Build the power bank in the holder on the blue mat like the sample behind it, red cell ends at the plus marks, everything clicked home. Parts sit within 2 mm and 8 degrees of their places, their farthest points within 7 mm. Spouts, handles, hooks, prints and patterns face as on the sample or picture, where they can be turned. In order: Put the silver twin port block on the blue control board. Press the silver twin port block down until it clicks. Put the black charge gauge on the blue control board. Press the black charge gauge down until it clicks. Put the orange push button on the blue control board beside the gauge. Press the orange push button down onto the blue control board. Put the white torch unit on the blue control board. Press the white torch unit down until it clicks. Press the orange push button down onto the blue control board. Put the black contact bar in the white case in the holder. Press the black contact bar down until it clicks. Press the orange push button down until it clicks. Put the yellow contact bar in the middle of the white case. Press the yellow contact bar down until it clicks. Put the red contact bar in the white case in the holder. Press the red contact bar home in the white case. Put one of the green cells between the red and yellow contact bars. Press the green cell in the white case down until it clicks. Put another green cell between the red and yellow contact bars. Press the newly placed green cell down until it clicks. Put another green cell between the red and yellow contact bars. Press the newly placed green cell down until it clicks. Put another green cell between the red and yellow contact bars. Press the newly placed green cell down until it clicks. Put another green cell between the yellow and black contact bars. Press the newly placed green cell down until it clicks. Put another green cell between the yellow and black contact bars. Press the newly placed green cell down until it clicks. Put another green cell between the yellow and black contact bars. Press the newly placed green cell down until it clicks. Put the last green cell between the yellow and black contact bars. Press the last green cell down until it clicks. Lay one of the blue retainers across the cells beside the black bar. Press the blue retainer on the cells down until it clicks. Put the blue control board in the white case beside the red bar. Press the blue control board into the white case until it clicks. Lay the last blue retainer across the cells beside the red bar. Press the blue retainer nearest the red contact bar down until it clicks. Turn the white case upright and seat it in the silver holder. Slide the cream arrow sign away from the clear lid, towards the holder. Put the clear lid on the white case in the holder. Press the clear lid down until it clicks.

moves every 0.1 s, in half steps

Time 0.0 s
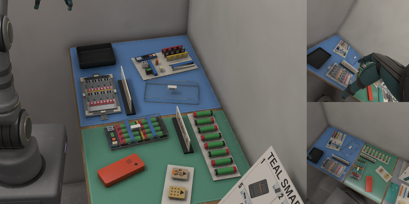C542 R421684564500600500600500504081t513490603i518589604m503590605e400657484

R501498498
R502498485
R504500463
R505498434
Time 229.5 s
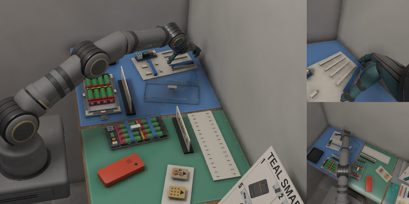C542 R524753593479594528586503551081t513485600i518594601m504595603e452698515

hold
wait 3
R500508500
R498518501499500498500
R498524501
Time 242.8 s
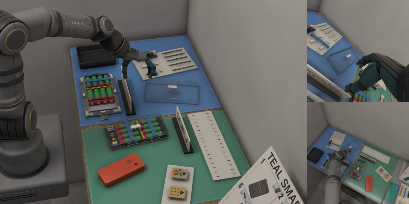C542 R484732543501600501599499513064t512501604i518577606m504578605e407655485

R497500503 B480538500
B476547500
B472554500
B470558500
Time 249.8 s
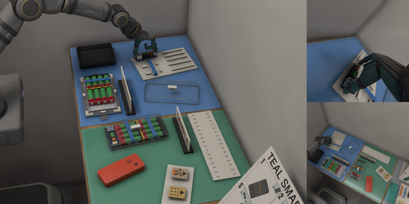C542 R491756605499600500592501539049t513497605i513581606m505537557e402680561

Rm500500497
R501486498
R501460498
R492436481m500501499
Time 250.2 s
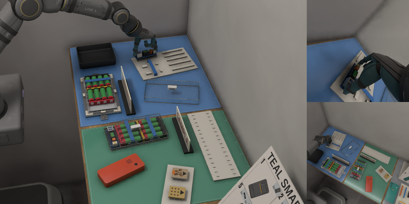C542 R491753605499600500592501539049t513497605i513581606m505537555e402680561

R475426451500504500500
R462428422500506500500
R453432406500508500500
R451446398500508500500
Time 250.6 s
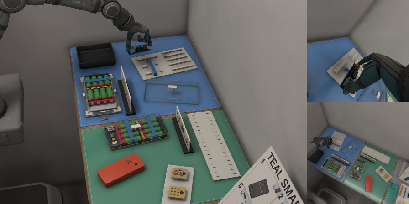C542 R484739591500600500593500535050t513497605i513581606m505538554e393669553

R447464393500510500500
R445482387498510501500
R443492386499510502500
R444496383499510502500
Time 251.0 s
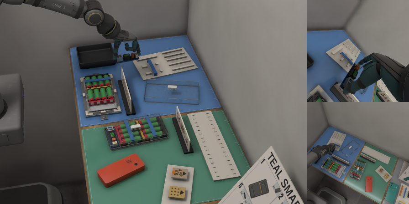C542 R474736571500600500596500530050t513497605i513581606m505538554e381660542

R445500385501510502500
R445500385500510500500
R443502386500508500500
R446518391498508501500
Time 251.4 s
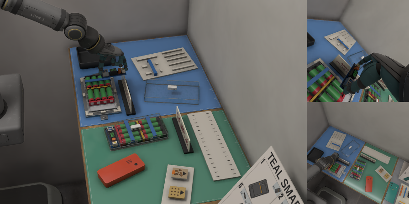C542 R463736550501600501597499524050t513497605i513581606m505538554e370656533

R451546400499508502500
R461566420499508502500
R472570440
R483556463
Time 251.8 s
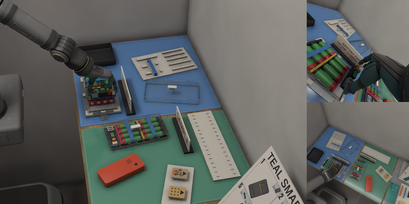C542 R456747537500600500598500520050t513497605i513581606m505538554e367655530

R492536481
R500518494
hold
R502502499
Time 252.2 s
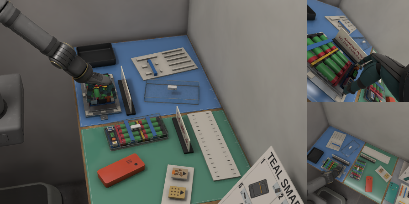C542 R456750535500600500598500520050t513497605i513581606m505538554e369656531

hold
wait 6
R502502499
hold
hold
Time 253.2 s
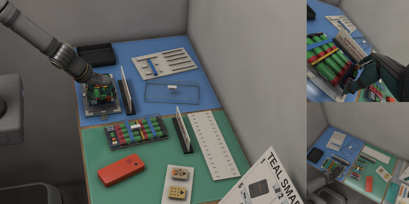C542 R456751535500600500598500520050t513497605i513581606m505538554e369656531

hold
hold
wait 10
R500510500502500501500
R500520500504500501500
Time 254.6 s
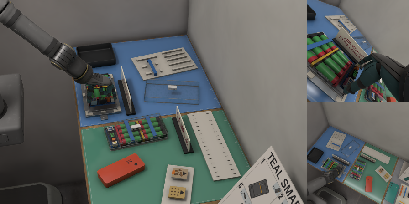C542 R456752535499600501598501520050t513497605i513581606m505538554e370656531

R500524500
R502520499
R500516500
R502510499
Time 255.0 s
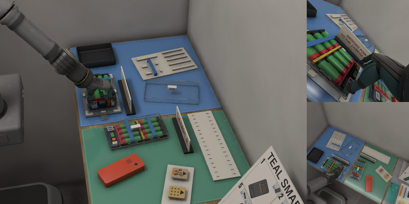C542 R456755535499600502598500520050t513497605i513581606m505538554e373656532

R500508500
R502506499t500504501i500496501
Rt500501500i500499500
Rt500499500i500501500
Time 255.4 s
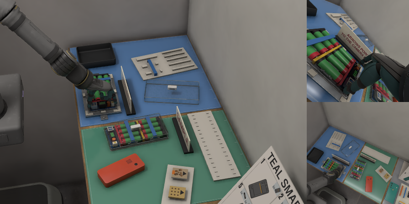C542 R456756535499600502598500520051t513496605i513581606m505538554e374656532

Rt500499500i500501500
Rt500499500i500502500
Rt500499500
hold
R500498500
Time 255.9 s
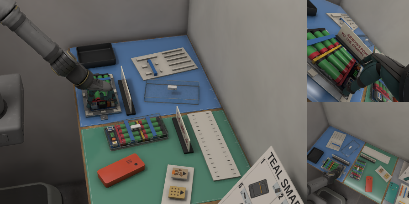C542 R456756535499600502598500520055t512494604i513584606m505538554e374656532

R500496500
Ri500501500
R502496499m500499504
R502488499t500499500i500502500m500500505
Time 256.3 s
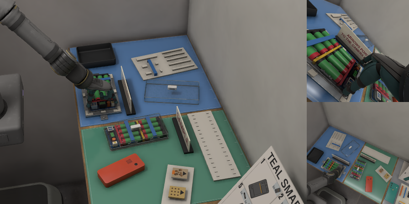C542 R456756535499600502598500520055t512494604i513584605m505537555e374656532

R502478499t500502500i500499500m500499507
R500478500497500505500t500508500i500493500
R501484498496500507500t500511500i500488500
R501494498495500506500t500509500i500490500
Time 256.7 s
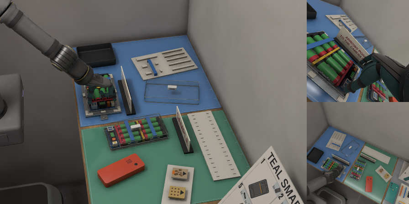C542 R456752535497600500598503520043t513501605i513577606m505536562e371656532

Rt500506499i500496500
Rt500502500i500498500
Rt500498500i500500499
Rt500502500i500495500m500500499
Rt500500499i499500500m500500501
Rt500501500i500498500m500500501
Rt500501500i500502500
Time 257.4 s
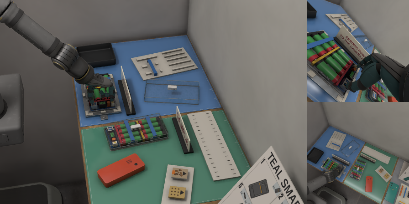C542 R456752535496600499598504520035t513506605i513571605m505536563e371656532

Rt500501500
hold
R500504500
R500510500
R500518500
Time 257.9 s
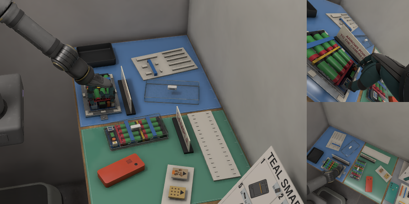C542 R456753535496600499598504520035t513507604i513572605m505536563e372656532

R502522499501500502500
R499522498
R499526498499500502500
R498528499
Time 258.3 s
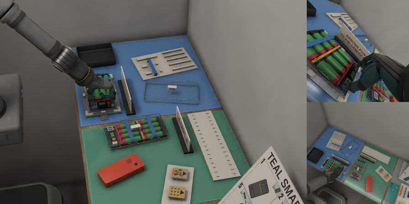C542 R456754535497600500598503520036t513505604i513570605m505536563e374656532

Rt500502500
Rt499503501
Rt499504501i499503501
hold
R496524501t499505501
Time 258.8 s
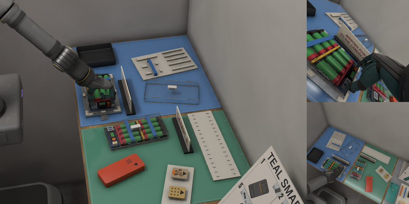C542 R456754535497600500598503520036t513505604i513570605m505536563e374656533

R496508501
R497490503t498502501i498507500
R499470502t498495500i498513499
R500456500t499486499i499517497
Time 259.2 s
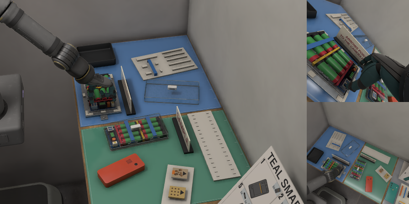C542 R456751535496600499598504520042t512504605i511581605m505536563e371656532

R499464498t501484498i501513498
Ri501506499
Rt501494499i501501500
hold
hold
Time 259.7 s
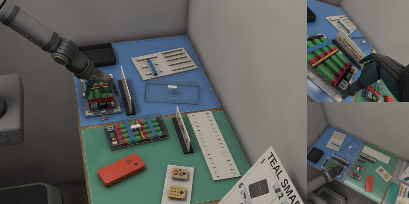C542 R456748535496600499598504520061t513489603i512589604m505536563e368656530

hold
Rt500498499i501504499m500501504
Rt500491496i502511495m499510520
Rt500485491i504517490m498539533
Rt499484488i504516488m498566523
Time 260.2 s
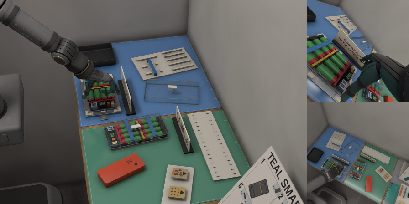C542 R456748535496600499598504520080t513481599i515599599m504548585e368655530

Rt498488490i503511491m499563506
hold
Rt501497497
hold
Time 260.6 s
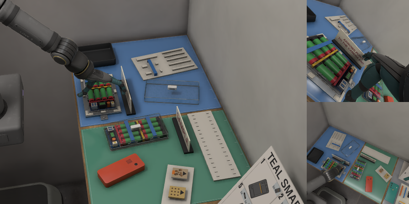C542 R456748535496600499598504520081t511469590i517610590m503610592e368655530

R502496501500502500500t501502502i500496503m501497503
R509478508502508499500t501508506i500490507m501490507
R518458520504516499500t500511509i500487510m500487509
R536458544510534497500t500510507i500488508m500487508
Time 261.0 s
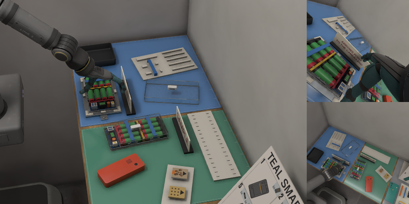C542 R457744537496600500599504515081t513476595i517602597m504602598e367655530

R554474567513550496500i500494503m500495503
R567490584515562495500t500504502i500495503m500495503
R571498590517568493500t500504503
R571500590516572489500t500502502i500499501m500499501e556522575
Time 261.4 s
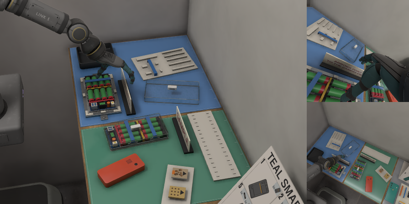C542 R468741551500600509598502481081t513483600i517594602m504594603e374657536

R571502590515572487500t500507502i500490503m500495502e554530590
R571502590514570485500t500498498i500499500m500500501e551542602
R571502590514570483500t500501500
R571510590512570484500t500499500m500502499
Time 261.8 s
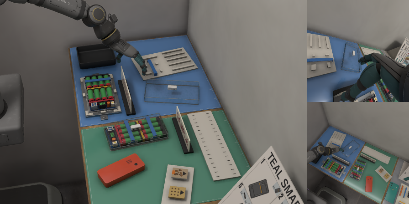C542 R481741567513598515580498440081t513485601i517591603m504593604e384664554

R569520592509570483500
R569530590507568483500
R566534587505564482500
R547542565502548487500
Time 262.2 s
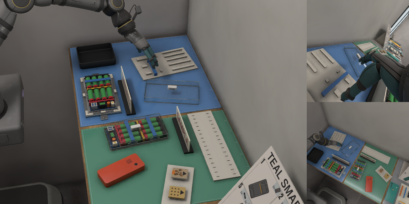C542 R494745584529595510547495412081t513486601i517592602m504593603e396683571

R526550538502528491500
R510540514
R505524503
R502510499
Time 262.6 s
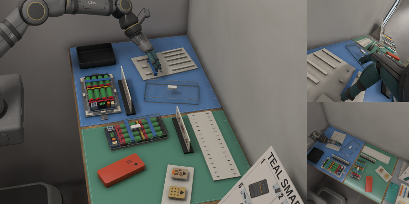C542 R497753589534594507535494407081t513486601i517592602m504593603e402695575

hold
R499502498
hold
hold
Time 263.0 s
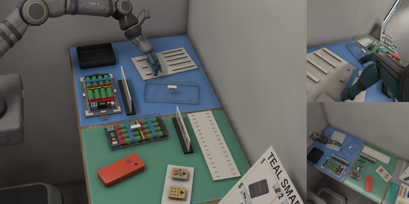C542 R497754589534594507535494407081t513486601i517592602m504593603e401695575

hold
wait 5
R501508498
R500516500
R500522500
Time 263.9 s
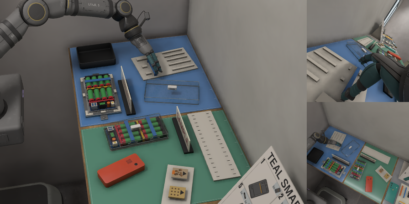C542 R498756589534594507535494407081t513486601i517592602m504593603e402696575

R500520500
R501516498
R501512496
R501506498
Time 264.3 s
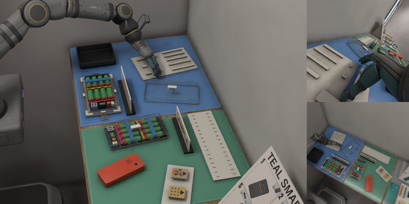C542 R498759589534594507535494407081t513486601i517592602m504593603e402697576

R501502498
hold
Rt500503501i500498501m500497501
Rt500505502i500496502m500495502
hold
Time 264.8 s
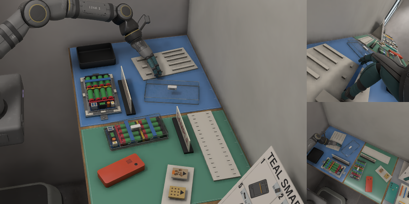C542 R498759589534594507535494407081t513488602i517591603m504591604e402697576

Ri500497502m500496501
Rt500502501i500497501
Rt500499500i500501500m500499501
Rt500504501i500499500m500498501
Rt500505501m500497500
Rt500506502i500497501m500496500
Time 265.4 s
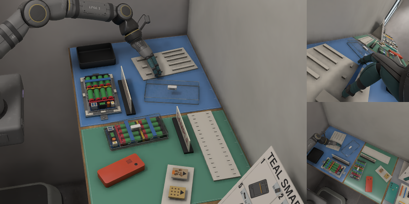C542 R498759589534594507535494407081t513491604i517587605m504589605e402697576

Rt500508502i500495502m500492500
Rt500506501i500496501
Rt499505501i500498500m500493500
Rt499504501
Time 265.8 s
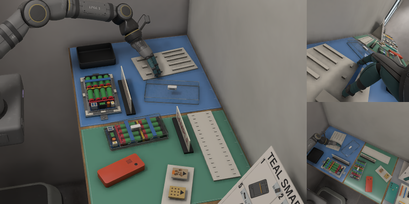C542 R498759589534594507535494407080t513491604i517581607m503588605e402697576

Rt499503501i501503499m500494500
Ri501505499m500495501
hold
R499494498t499504501i500504499
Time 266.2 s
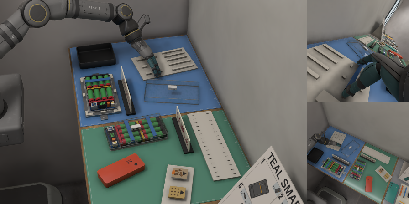C542 R498759589534594507535494407081t513490603i518584606m503587605e402697576

R499470498t499508502i500499500m501494500
R496442495500496500500t499510503i500497501
R481422479500480500500t500508502
R460418458500460500500t500506502i499500500
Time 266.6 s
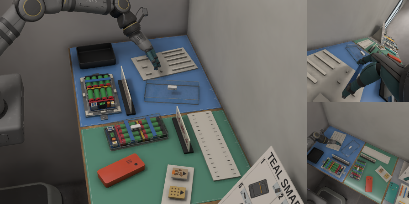C542 R496749587533594509542494409081t513491604i518582606m504588605e399691574

R437424437500440500500t500507502m500493501
R424438429500428500500t500508502i500499500m500492501
R416458423501424502500
R416474423501424502500
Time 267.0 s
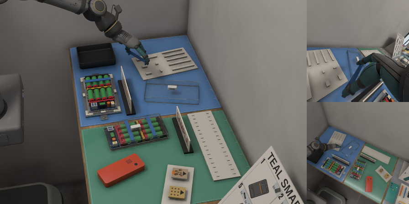C542 R482738575526594523577494437079t513492604i517578607m504588605e382666560

R422488427501428502500t499506502
R429498436501434502500t499505501i500505499m500493501
R440502447501444502500t499504501
R456500457501456502500t500508502i500503499
